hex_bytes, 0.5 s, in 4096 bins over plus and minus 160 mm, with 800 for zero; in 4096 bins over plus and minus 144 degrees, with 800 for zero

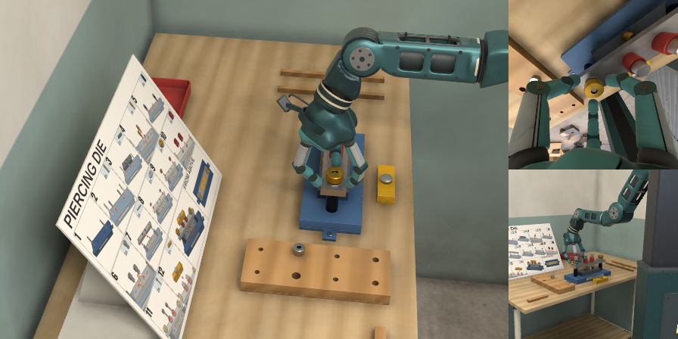R 142 937 1072, 16 98 6, 93 -17 33, 46, tips 0 -32 152, 27 16 152, -28 16 152. Base. Camera 1849, 0 66 76, 100 0 0

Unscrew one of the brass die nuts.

8007FF807800800800E748008A57EB7677A87E78937A87E7800800800
